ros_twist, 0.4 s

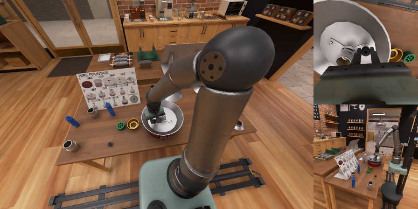R 355 98 116, 0 0 -100, -23 97 0, 27. Base. Camera 8 138 709, 63 -10 -77, -16 -99 0

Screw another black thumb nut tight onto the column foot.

twist: {linear: {x: 0.004, y: -0.001, z: -0.021}, angular: {x: -0.02, y: 0.02, z: 0.00}}
gripper: {position: 0.000}
cmd_vel: {linear: {x: 0.000, y: 0.000}, angular: {z: 0.000}}
